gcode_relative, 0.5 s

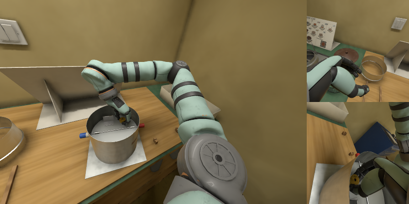R 406 -268 120, 7 1 -100, -97 -22 -7, 18, tips 13 25 104, 18 57 105, 3 54 105. L 460 230 283, 10 -74 -66, -93 -30 20, 31, tips 13 -17 104, 18 -61 105, 4 -61 105. Base. Head -53 30. Camera 157 -72 463, 40 -70 -59, -79 -60 17

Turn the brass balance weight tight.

T1 G91 G1 X-0.8 Y-0.9 Z0.0 A0.1 B0.4 C-60.3 S1.9
T1 M100 (thumb) 1.1 9.7 -3.9
T1 M100 (index) -0.8 -5.9 -2.3
T1 M100 (middle) -0.3 -2.8 -1.5
T2 G91 G1 X-0.1 Y-0.6 Z0.2 A0.0 B0.0 C0.0 S31.3
